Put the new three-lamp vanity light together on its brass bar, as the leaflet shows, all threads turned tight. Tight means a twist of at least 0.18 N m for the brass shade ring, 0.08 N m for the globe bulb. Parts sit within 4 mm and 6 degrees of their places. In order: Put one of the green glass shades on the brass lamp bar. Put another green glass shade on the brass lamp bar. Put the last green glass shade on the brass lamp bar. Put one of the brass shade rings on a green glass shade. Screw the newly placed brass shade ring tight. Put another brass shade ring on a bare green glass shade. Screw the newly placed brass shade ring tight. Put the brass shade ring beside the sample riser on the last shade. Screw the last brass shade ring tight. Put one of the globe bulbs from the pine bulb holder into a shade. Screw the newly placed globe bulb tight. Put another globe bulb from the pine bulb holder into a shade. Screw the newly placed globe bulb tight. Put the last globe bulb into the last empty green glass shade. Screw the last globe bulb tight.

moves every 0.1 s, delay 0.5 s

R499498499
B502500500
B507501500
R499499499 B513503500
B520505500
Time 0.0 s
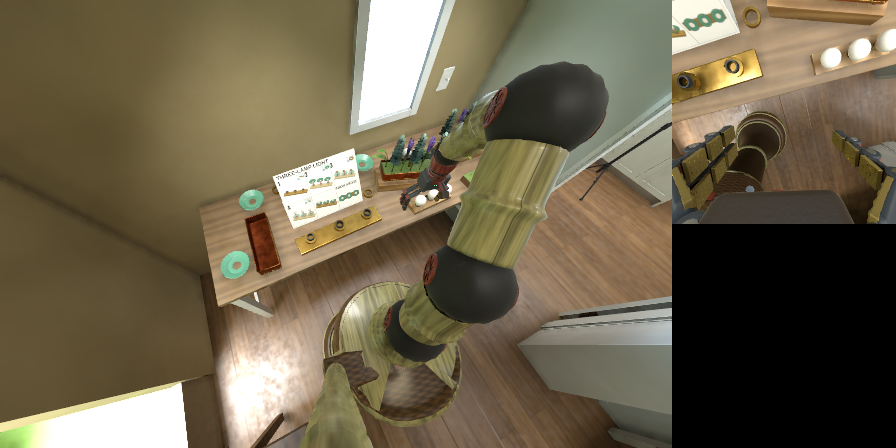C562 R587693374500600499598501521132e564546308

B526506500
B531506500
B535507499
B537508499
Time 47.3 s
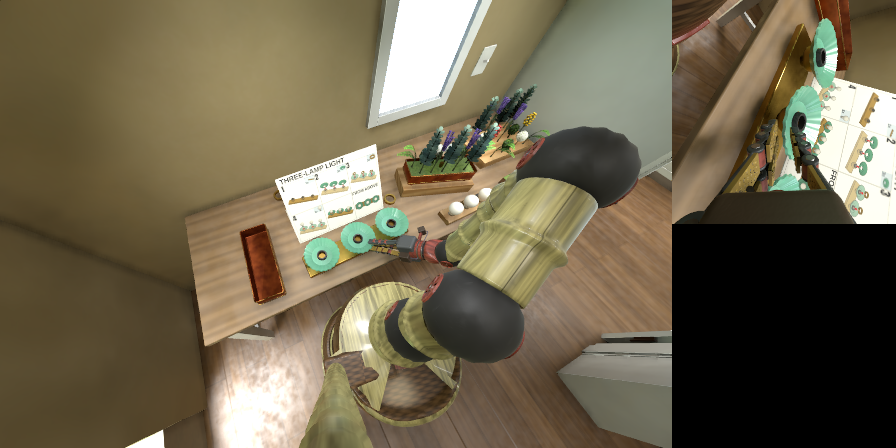C562 R540703334431562537445421528018e579557297

R494441503498481492500
R491441505498481492500
R488443508499482493540
R483445512499482493540
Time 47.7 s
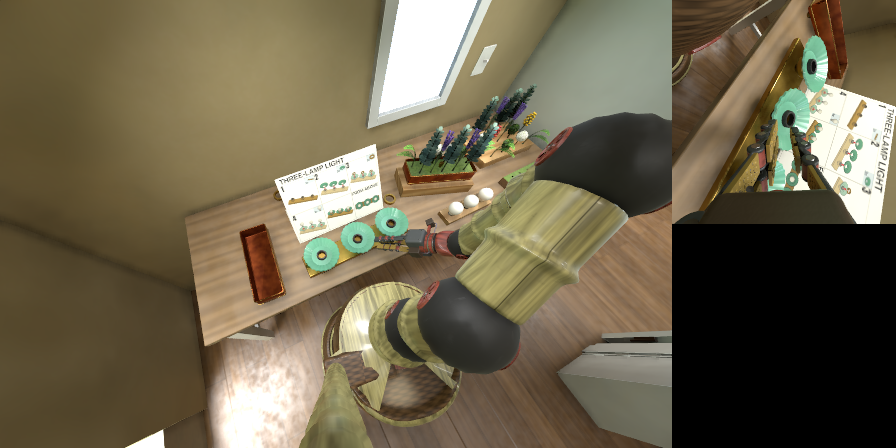C562 R544689332431566529438425523018e573547289

R478448516500481493540
R472453520500481493540
R467459523501482493540
R463466527502482493540
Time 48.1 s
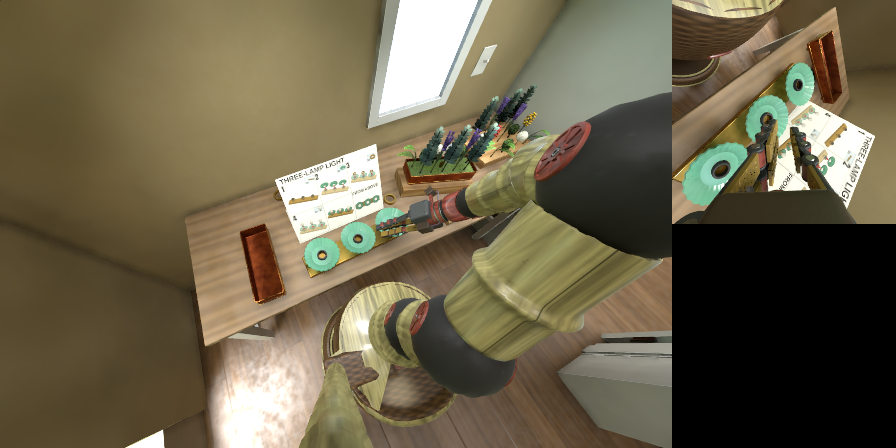C562 R542666334435575509425434508018e556533273

R460472530502482493540
R458478532503482493535
R457482533504482494500
R457486534504482494500
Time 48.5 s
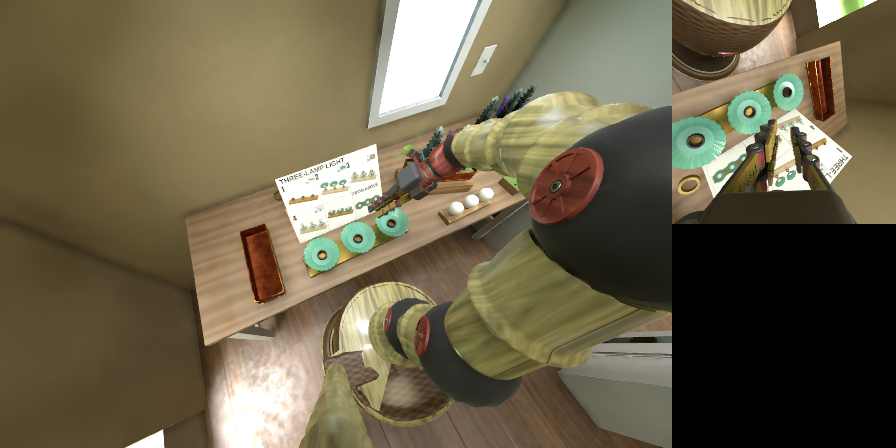C562 R532646341444583492418444487023e548528265

R457489536504483494500
R458494538505483494500
R459497538506483495500
R461501539506482495500
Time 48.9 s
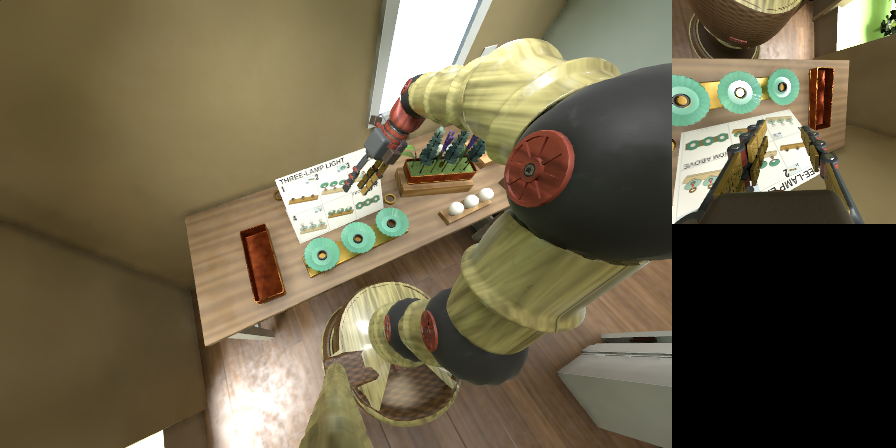C562 R516635354459589482419455464056e546528271

R463503540507482495500
R464507541507483496500
R465512541507483496500
R467518541508483496500
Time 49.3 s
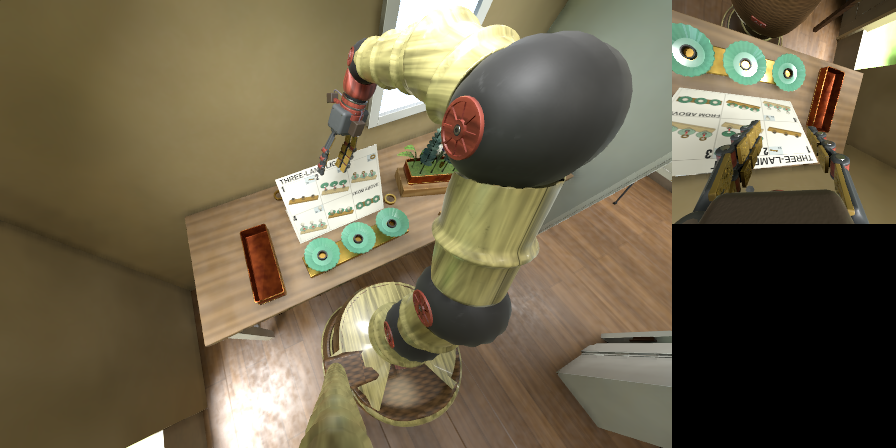C562 R498632370474594478427466441069e540531286

R470524538508482497500
R474532534508482498500
R478539530509483498500
R482545525510483498500
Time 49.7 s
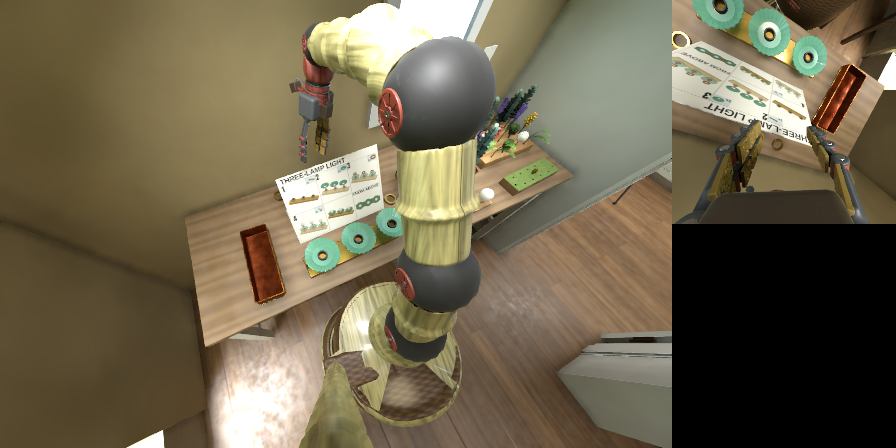C562 R482634387487597481443477422069e529538303

R485549520509484498500
R489552516507487499500
R492554513505492500500
R494555511
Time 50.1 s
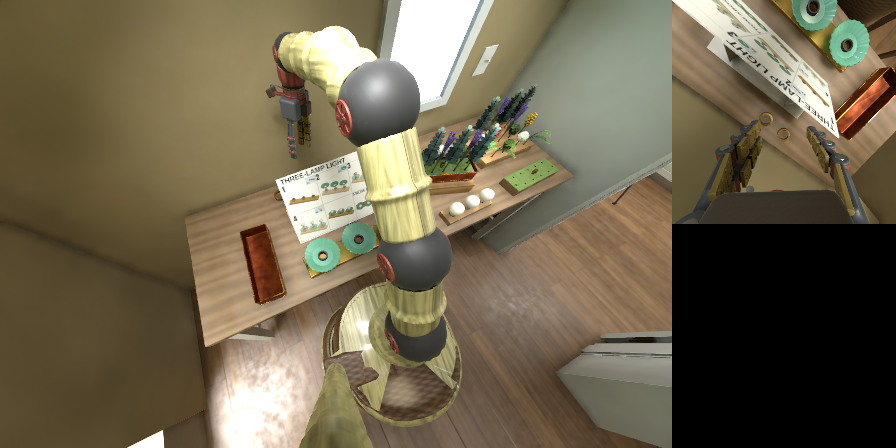C562 R470646403496599489464488407069e518549317

R496555508
R498556505
R499553502
R500548501
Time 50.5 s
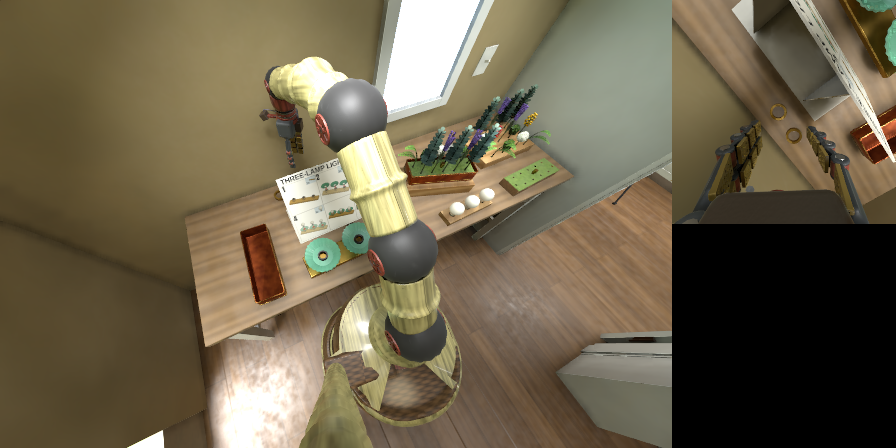C562 R464668412501600498484498401069e510559325

R501540500
R502532500
R502522499
R501509499
